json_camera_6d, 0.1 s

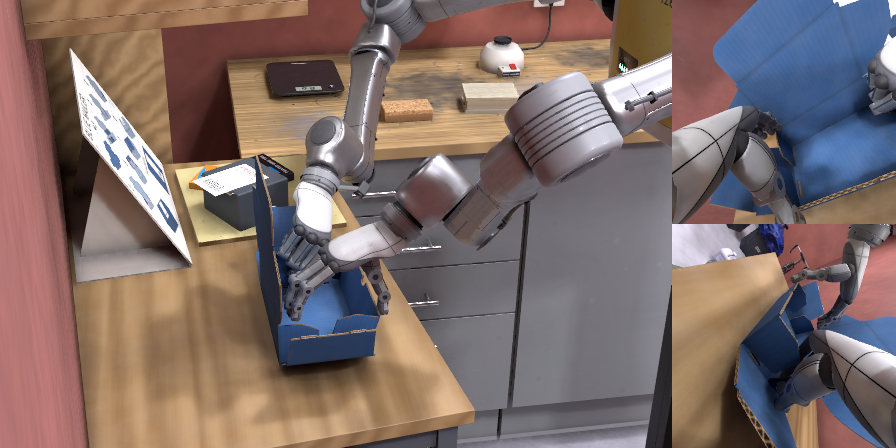R -79 82 1721, -52 82 25, 17 38 -91, 0, tips 18 43 122, 20 56 124, 7 49 67, -11 46 60. L 1 121 1541, -18 90 41, 93 2 36, 104, tips 8 18 128, 25 -120 130, 6 -122 129, -11 -122 127. Base. Camera 911, -1 -88 -47
{"right": {"position": [-0.079, 0.082, 1.721], "rotation": [0.837, 0.432, 0.337, 0.169, 0.382, -0.909], "gripper": 0.000, "thumb": [0.018, 0.043, 0.122], "index": [0.020, 0.056, 0.124], "middle": [0.007, 0.049, 0.067], "ring": [-0.011, 0.046, 0.060]}, "left": {"position": [0.001, 0.121, 1.541], "rotation": [-0.313, -0.445, 0.839, 0.933, 0.019, 0.358], "gripper": 0.104, "thumb": [0.008, 0.018, 0.128], "index": [0.025, -0.120, 0.130], "middle": [0.006, -0.122, 0.129], "ring": [-0.011, -0.122, 0.127]}, "base": [0.000, 0.000, 0.000]}

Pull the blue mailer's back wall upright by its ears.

{"right": {"position": [-0.078, 0.085, 1.722], "rotation": [0.839, 0.427, 0.337, 0.171, 0.381, -0.909], "gripper": 0.000, "thumb": [0.019, 0.063, 0.112], "index": [0.024, 0.036, 0.110], "middle": [0.007, 0.048, 0.067], "ring": [-0.011, 0.046, 0.060]}, "left": {"position": [0.001, 0.130, 1.547], "rotation": [-0.313, -0.447, 0.838, 0.933, 0.020, 0.359], "gripper": 0.104, "thumb": [0.008, 0.019, 0.128], "index": [0.025, -0.120, 0.130], "middle": [0.006, -0.123, 0.129], "ring": [-0.011, -0.121, 0.127]}, "base": [0.000, 0.000, 0.000]}
